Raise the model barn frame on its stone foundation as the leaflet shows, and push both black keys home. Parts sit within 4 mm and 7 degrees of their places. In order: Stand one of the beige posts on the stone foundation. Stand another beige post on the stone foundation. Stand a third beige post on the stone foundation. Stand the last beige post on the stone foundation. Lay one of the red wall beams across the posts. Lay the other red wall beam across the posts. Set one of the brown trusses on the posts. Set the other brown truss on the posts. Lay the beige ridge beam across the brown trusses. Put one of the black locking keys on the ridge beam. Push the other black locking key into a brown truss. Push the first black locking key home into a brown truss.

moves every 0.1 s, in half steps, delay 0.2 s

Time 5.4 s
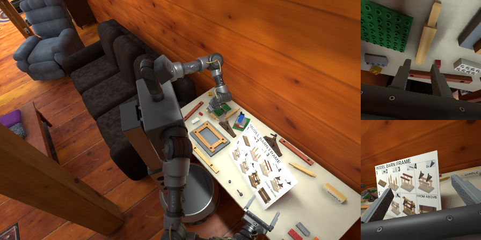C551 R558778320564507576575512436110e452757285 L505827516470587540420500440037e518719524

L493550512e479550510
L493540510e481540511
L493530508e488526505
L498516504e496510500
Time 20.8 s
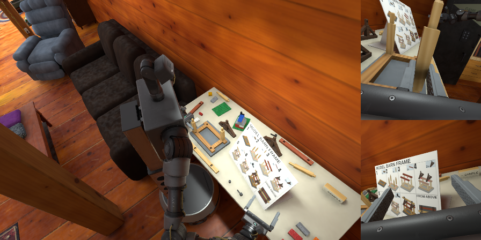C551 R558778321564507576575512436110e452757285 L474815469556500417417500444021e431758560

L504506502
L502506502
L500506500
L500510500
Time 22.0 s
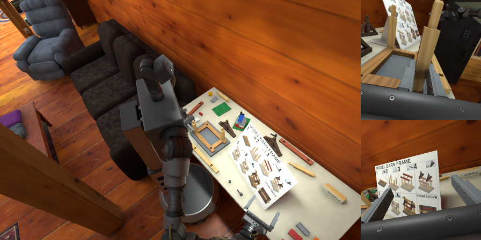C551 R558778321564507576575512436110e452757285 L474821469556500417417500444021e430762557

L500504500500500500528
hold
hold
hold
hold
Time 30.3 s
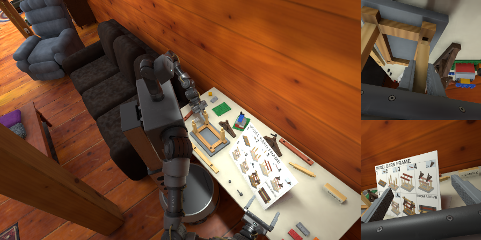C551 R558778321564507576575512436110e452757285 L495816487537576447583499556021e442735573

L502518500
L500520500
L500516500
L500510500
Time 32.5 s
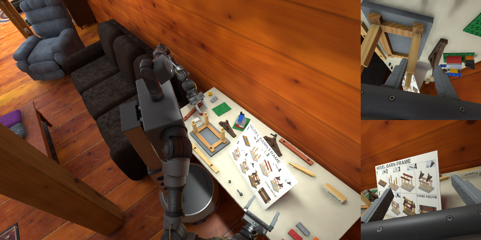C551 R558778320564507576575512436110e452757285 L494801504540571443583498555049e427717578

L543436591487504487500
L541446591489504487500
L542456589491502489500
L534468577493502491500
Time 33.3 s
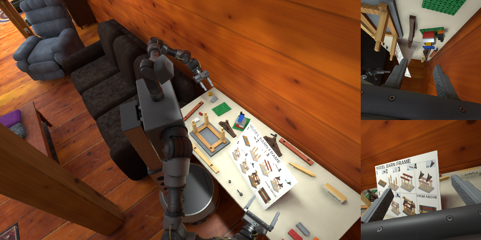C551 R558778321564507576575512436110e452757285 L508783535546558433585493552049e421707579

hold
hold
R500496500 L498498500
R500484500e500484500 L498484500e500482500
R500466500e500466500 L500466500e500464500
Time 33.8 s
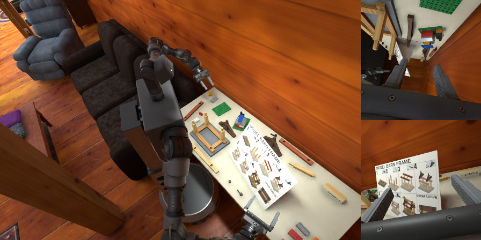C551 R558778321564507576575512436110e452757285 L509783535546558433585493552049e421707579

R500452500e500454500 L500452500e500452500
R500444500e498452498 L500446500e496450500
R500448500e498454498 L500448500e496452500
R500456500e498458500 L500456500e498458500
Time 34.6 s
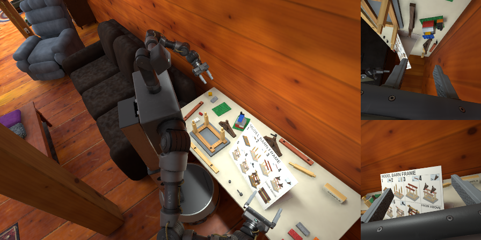C551 R558760321564507576575512435110e452740285 L509765535546558433585493553049e421690579

R500496500
hold
hold
hold
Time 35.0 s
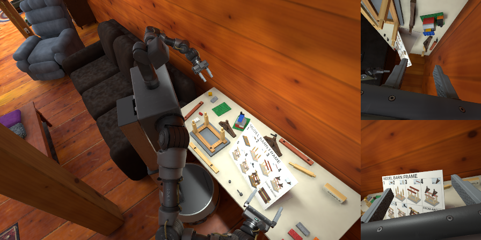C551 R558758321564507576575512436110e452737285 L509763535546558433585493552049e421687579

B501500501
B505500510
B512500527
R504500502 L502502502 B519501548
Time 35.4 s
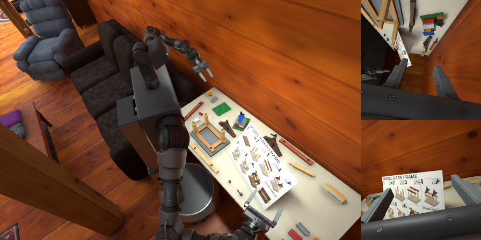C551 R559758321564507577576512436110e453737285 L509763535547558433585493553049e421687579

R507502507 L504504504 B525502565
L501504506498498500500 B528502572
L499502504 B528502571
B524502563
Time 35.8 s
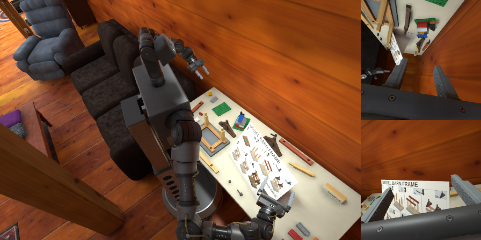C551 R581759343552507585584513447110e481737293 L500763548556558440576493565049e407687579

B518502549
B509501528
R496498494 L499496496
R495498492 L501496496
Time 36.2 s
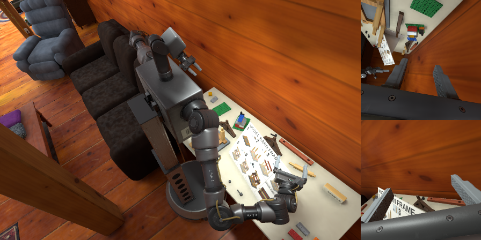C551 R598759367540507591590513459110e505737302 L489763558564557448566494575049e393687576

L501498496
hold
hold
hold
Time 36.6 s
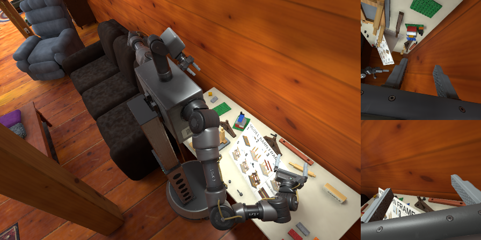C551 R597758365540507591590512459110e505737302 L489763558564557449566493575049e393687576

hold
hold
R517504500498502510460 B500500500
R540510502498504523460
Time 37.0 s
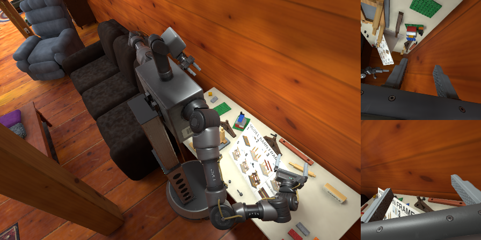C551 R597758366540507591590512459110e505737302 L490763558564557449566493575049e393687576

R563516504494506545460
R569522504492508563460
R571524503488512572473
R567526503486516574500
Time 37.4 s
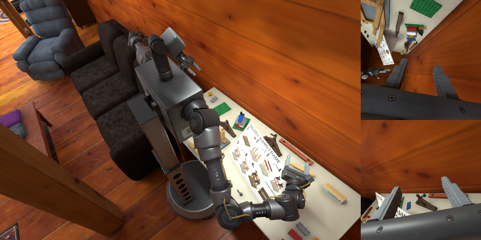C551 R607761366540522589582536455062e516734302 L490763558564557449566493575049e393687576

R566526505482518572500
R564526507481520570500e612450520
R559522507477520562500e607452529
R552520511477520551500e595450531
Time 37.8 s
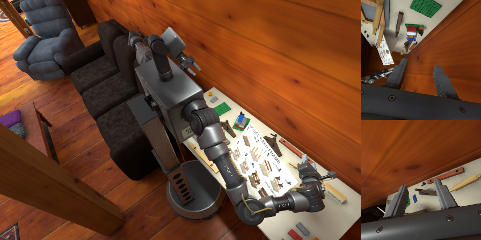C551 R621767367531550581549565441049e538724304 L489763558564557449566493575049e393687576

R546518513474520546500e591448536
R541520522469524542500
R536520535464526540500
R513518552453528534500e576488571
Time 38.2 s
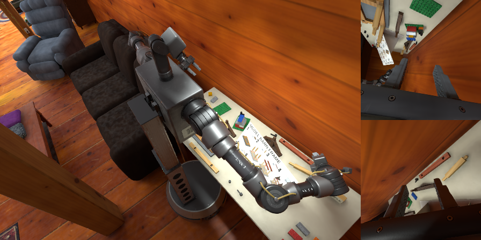C551 R631771370521572566516564425049e557715312 L490763558564557449566493575049e393687576

R482512561442530525500e561480559
R465520555438530511500e549484552
R466532541443528498500e545492557
R474542531448524491500e548492567
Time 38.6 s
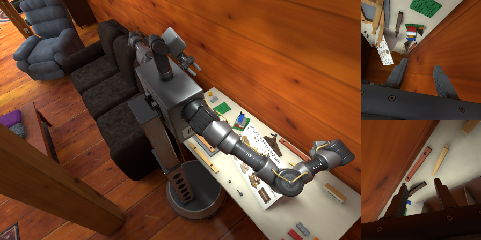C551 R630775381517594531489533406049e570712324 L490763558564557449566493575049e393687576

R483550522449522488500e549488574
R492554516452522484500e550484583
R493562512455524479500e551482598
R496574511455530471500e545500621
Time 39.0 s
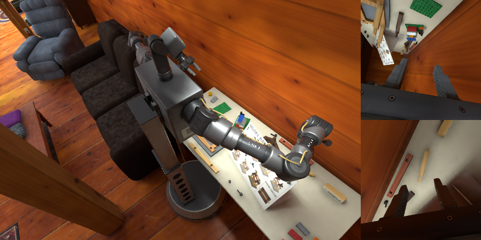C551 R626785386527596493474500403049e579710339 L490763558564557449566493575049e393687576

R498590510457536461500e535522654
R504602512470540448500e512550658
R508608512482540440500e483580643
R507608509493532449500e463592606
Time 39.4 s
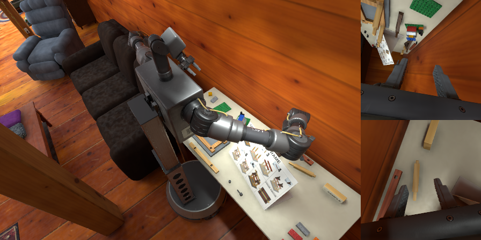C551 R626802389545580459449485415049e586714367 L490763558564557449566493575049e393687576

R504602508501522464500e455582575
R503586499503510482500
R502564494
R501538492
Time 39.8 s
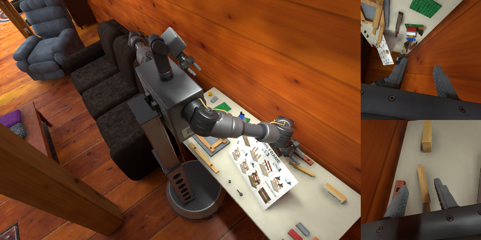C551 R629821391558564449434500425049e579729385 L490763558564557449566493575049e393687576

hold
R496506499
hold
hold
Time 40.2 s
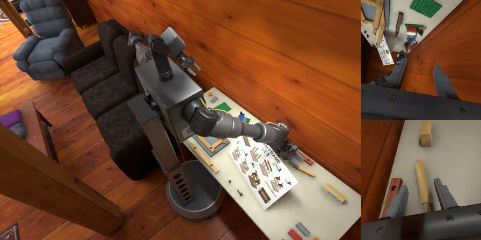C551 R629825390558564449434500425049e577731385 L490763558564557449566493575049e393687576

hold
R507522492
R516542487
R519552484
R518546485
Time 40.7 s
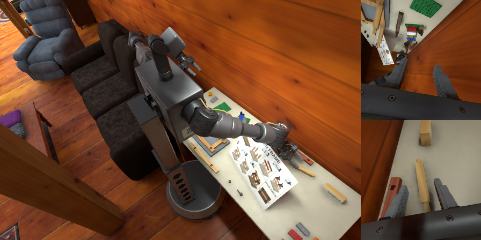C551 R630828389557564449434500425049e576734387 L490763558564557449566493575049e393687576

R512538490501498498500
R509528493
R506516496
hold
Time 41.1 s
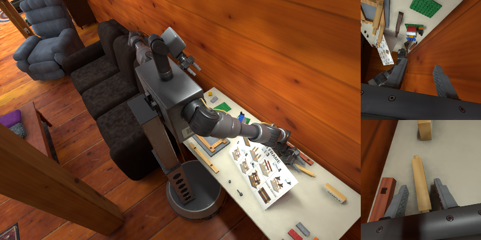C551 R633837386558564450434500425049e570740392 L490763558564557449566493575049e393687576

R501500498
R501498498500500500460
R501498498500500500460
R500500500500500500460
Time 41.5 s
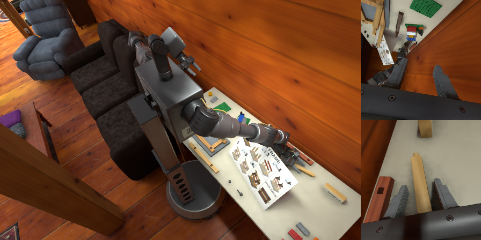C551 R634839386558564450434500425049e570740392 L490763558564557449566493575049e393687576

R498500499500500500466
hold
R500500500
hold
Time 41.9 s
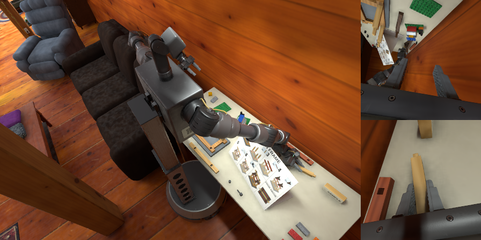C551 R633838386558564450434500424021e570740392 L490763558564557449566493575049e393687576

hold
hold
R500478500
R498454499501500503500
R491434501513502511500
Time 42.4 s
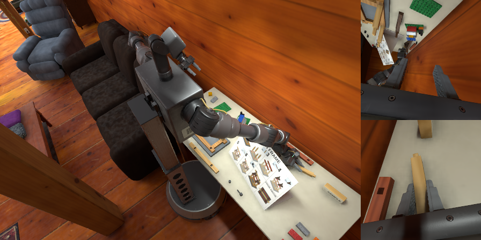C551 R633837386558564450434500424021e571739391 L490763558564557449566493575049e393687576

R480424503525502520500
R469410508536504528500e558398383
R455398511547506539500
R445386516555508548500
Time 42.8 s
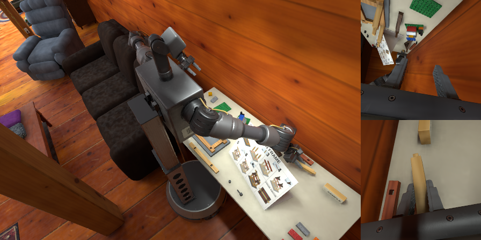C551 R630822387549577460434504425021e583723372 L490763558564557448566493575049e393687576

R438376518560508550500
R435378521560508550500
R430376521562510551500
R430376523562510551500
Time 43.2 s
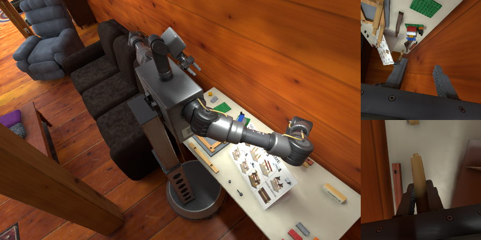C551 R618799390519598494427510432021e584704344 L490763558564557448566493575049e393687576

R428374522561510548500
R423374525562512544500
R418378525562514540500
R410382524564510541500
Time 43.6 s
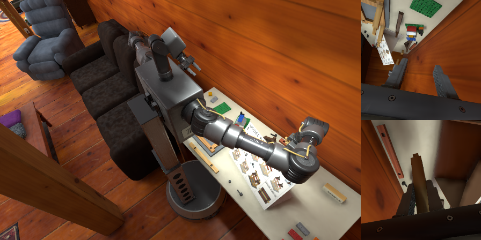C551 R603774395489593535419512443021e575694324 L490763558564557448566493575049e393687576

R397390526568502542500
R387418524561494542500
R375458522546488538500
R373504521528486529500
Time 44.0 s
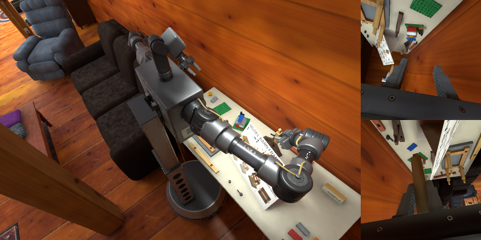C551 R583753400468565569414511450021e562688308 L490763558564557449566493575049e393687576

R386550520510488519500
R395580519497492509500e510528512
R400594523487496500500e515532518
R403590526481498493500
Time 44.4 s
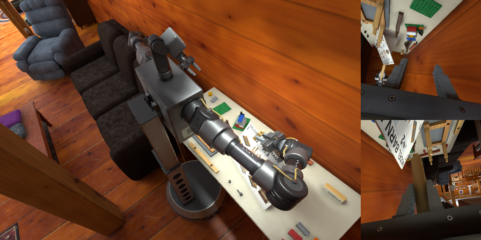C551 R560761404454552572417503444021e560691307 L490763558564557449566493575049e393687576

R402586530476498489500
R399582537473500486500
R401576542473500481500
R402570547475500482500
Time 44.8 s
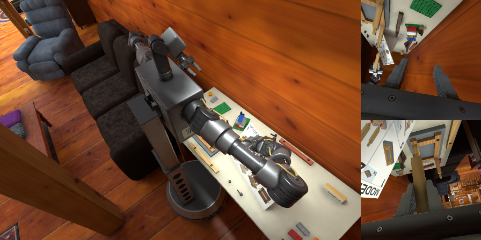C551 R539779410457565563418500443021e564702313 L490763558564557449566493575049e393687576

R400564552481500487500
R397558560489502494500
R397552564495502496500
R397552564e478608583
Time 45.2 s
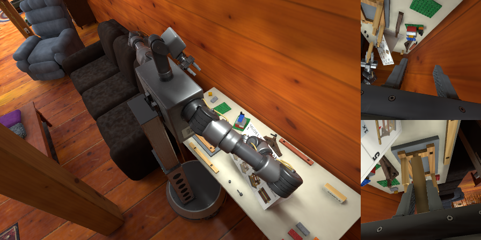C551 R519792421463576554418500443021e568722328 L490763558564557449566493575049e393687576

R405554561e465598577
R429556546e461578554
R463556525
R489546507
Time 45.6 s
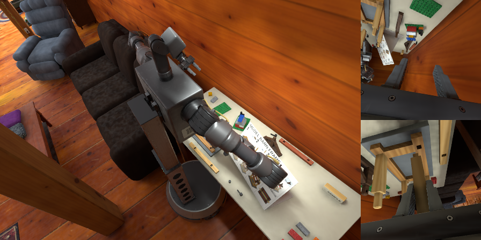C551 R500803433464577553417500444021e561742343 L490763558564557449566493575049e393687576

R501524498
hold
hold
hold
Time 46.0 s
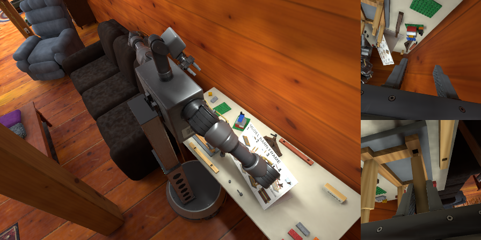C551 R498810434464577553417500444021e558745344 L490763558564557449566493575049e393687576

R500506500
R501512498
R501514498501500503500
R501514498
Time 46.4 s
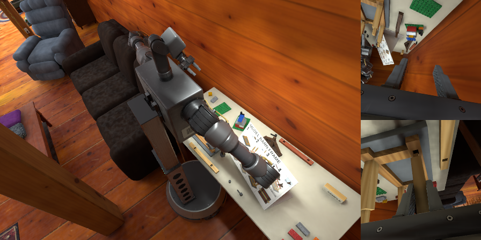C551 R498811434464577553417500444021e558745344 L490763558564557449566493575049e393687576

R500518500500500500500
R500520500
R500516500
R500510500
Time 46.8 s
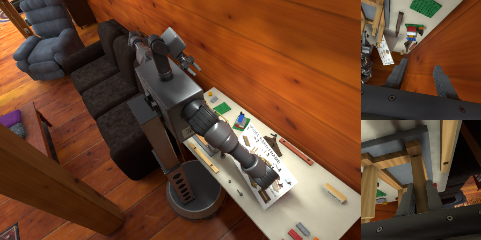C551 R498814434464577553417500444021e556746343 L490763558564557449566493575049e393687576

R500504500
hold
hold
R500504500500500500528 L494508487507502492504
L489518472518504485500
